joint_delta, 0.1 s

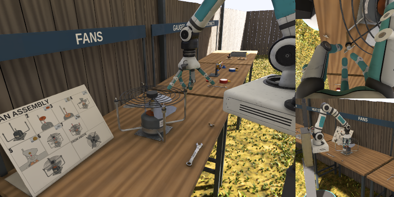R joints -10 12 126 0 42 33, 466 71 220, 0 0 -100, 92 -40 0, 33, tips 0 -24 147, 113 -37 129, 14 20 147, -14 20 146, -112 -36 130. Torso joints 791. Base. Camera -227 779 526, 78 -51 -35, -57 -82 -6

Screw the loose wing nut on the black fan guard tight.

R521519473498508480500t500500499i499500501m500500499r500500500l500500500 B500500500
